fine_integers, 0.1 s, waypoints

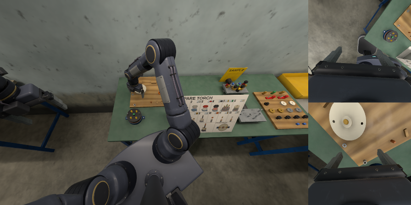R 525 -173 82, 0 0 -100, -86 -51 0, 110. L 385 226 409, 0 0 -100, 0 -100 0, 110. Base. Head -32 59. Camera 31 -35 765, 44 -27 -86, -52 -85 0
52546,-17280,8220,27284,-15573,-32,10973,38457,22595,40899,31415,1,-24,11000,0,0,0,-5515,10285

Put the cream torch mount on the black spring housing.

57985,-20855,6467,26338,-17122,-56,11000,38423,22592,40905,31415,0,-17,11000,34,-28,13,-5391,10185
